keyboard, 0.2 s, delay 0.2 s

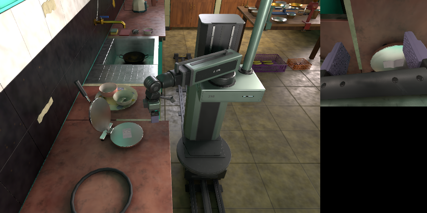R -37 743 820, -1 100 0, 19 0 -98, 94. Base. Camera 840, 0 65 76, 100 0 0

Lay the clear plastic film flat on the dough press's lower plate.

-
